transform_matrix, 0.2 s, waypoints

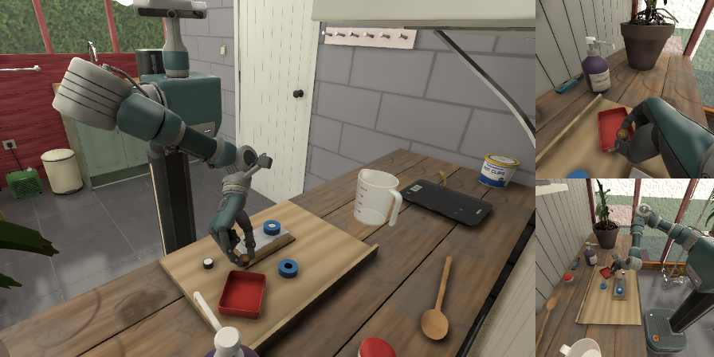R 551 -133 80, 57 6 -82, 12 -99 2, 9, tips 16 31 124, 16 65 125, 6 45 63, -10 42 56, -22 42 51. Base. Camera 927 -425 507, -65 61 -45, 67 74 3
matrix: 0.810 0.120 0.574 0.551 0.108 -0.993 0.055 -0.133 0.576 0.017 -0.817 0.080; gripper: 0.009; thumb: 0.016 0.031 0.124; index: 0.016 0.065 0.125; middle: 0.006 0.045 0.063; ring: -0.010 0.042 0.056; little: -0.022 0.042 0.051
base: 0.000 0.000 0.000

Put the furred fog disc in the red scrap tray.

matrix: 0.837 0.161 0.523 0.582 0.147 -0.987 0.068 -0.162 0.527 0.020 -0.850 0.075; gripper: 0.000; thumb: 0.017 0.043 0.120; index: 0.017 0.053 0.121; ring: -0.011 0.043 0.056; little: -0.021 0.042 0.051
base: 0.000 0.000 0.001
